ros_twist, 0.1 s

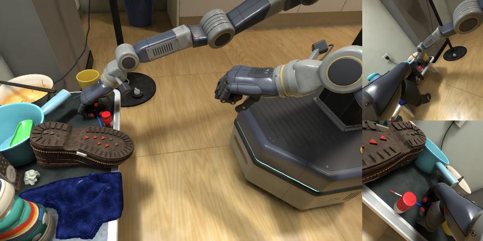R 776 -98 262, 10 2 -99, 98 19 11, 7, tips 17 31 107, 18 63 108, 6 43 74, -10 40 66, -21 39 59. L 407 104 460, 19 -25 -95, -75 59 -30, 26, tips 15 -19 124, 15 -76 126, 6 -44 74, -10 -40 66, -22 -39 59. Camera 603 472 794, -15 -68 -71, -98 18 3

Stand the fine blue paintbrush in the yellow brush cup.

right_twist: {linear: {x: 0.000, y: 0.000, z: 0.000}, angular: {x: 0.00, y: 0.00, z: 0.00}}
right_gripper: {position: 0.007}
right_thumb: {thumb_x: 0.000, thumb_y: 0.000, thumb_z: 0.000}
right_index: {index_x: 0.000, index_y: 0.000, index_z: 0.000}
right_middle: {middle_x: 0.000, middle_y: 0.000, middle_z: 0.000}
right_ring: {ring_x: 0.000, ring_y: 0.000, ring_z: 0.000}
right_little: {little_x: 0.000, little_y: 0.000, little_z: 0.000}
left_twist: {linear: {x: 0.000, y: 0.000, z: 0.000}, angular: {x: 0.00, y: 0.00, z: 0.00}}
left_gripper: {position: 0.026}
left_thumb: {thumb_x: 0.000, thumb_y: 0.000, thumb_z: 0.000}
left_index: {index_x: 0.000, index_y: 0.000, index_z: 0.000}
left_middle: {middle_x: 0.000, middle_y: 0.000, middle_z: 0.000}
left_ring: {ring_x: 0.000, ring_y: 0.000, ring_z: 0.000}
left_little: {little_x: 0.000, little_y: 0.000, little_z: 0.000}
